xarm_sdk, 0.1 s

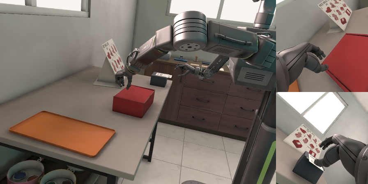R 397 -423 924, 82 8 -56, 56 4 83, 42, tips 13 12 104, 20 66 106, 6 67 105, -8 34 56, -18 33 50. L 583 134 937, -1 -23 -97, -91 40 -9, 24, tips 13 -22 104, 20 -58 106, 5 -58 105, -8 -34 56, -18 -33 50. Base. Camera 266 1047 1261, 25 -91 -34, -95 -30 12
right.set_servo_cartesian([397.1, -423.3, 924.1, 124.3, -0.5, 95.3])
right.set_gripper_position(439)
right.move_thumb(12.6, 12.4, 104.2)
right.move_index(20.0, 66.4, 105.6)
right.move_middle(5.5, 66.7, 105.3)
right.move_ring(-8.4, 33.7, 55.8)
right.move_little(-17.9, 32.6, 50.2)
left.set_servo_cartesian([583.2, 133.8, 936.9, -174.9, -12.0, -114.7])
left.set_gripper_position(248)
left.move_thumb(12.5, -21.6, 104.2)
left.move_index(20.4, -57.5, 105.6)
left.move_middle(5.4, -57.9, 105.5)
left.move_ring(-8.1, -33.8, 55.9)
left.move_little(-18.0, -32.8, 50.4)
base.move(0.0, 0.0, 0.0)

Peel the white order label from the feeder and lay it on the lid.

right.set_servo_cartesian([392.9, -454.7, 913.5, 120.2, -0.2, 93.6])
right.set_gripper_position(444)
right.move_thumb(12.6, 11.8, 104.4)
right.move_index(20.1, 66.6, 105.6)
right.move_middle(5.6, 67.4, 105.3)
right.move_ring(-8.4, 34.1, 55.6)
right.move_little(-17.3, 32.7, 50.5)
left.set_servo_cartesian([583.3, 133.7, 936.8, -174.8, -12.0, -114.7])
left.set_gripper_position(246)
left.move_thumb(12.6, -21.4, 104.2)
left.move_index(20.3, -57.5, 105.7)
left.move_middle(5.3, -57.3, 104.8)
left.move_ring(-8.2, -33.2, 55.9)
left.move_little(-17.9, -32.9, 50.1)
